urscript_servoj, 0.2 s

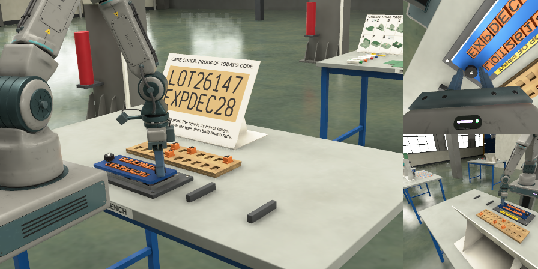R joints -15 35 -28 134 50 20 -7, 411 -64 53, 1 -1 -100, 77 64 0, 37. Torso joints 614. Base. Camera -540 -919 535, 76 57 -29, 59 -81 -5
servoj([-0.2591, 0.6176, -0.4891, 2.3405, 0.8719, 0.3490, -0.1141])
rq_move(168)
set_torso([0.614])
set_base([0.000, 0.000, 0.0000])

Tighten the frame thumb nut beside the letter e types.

servoj([-0.1726, 0.5976, -0.3904, 2.3365, 0.7257, 0.3124, -0.4575])
set_base([0.000, 0.000, 0.0001])
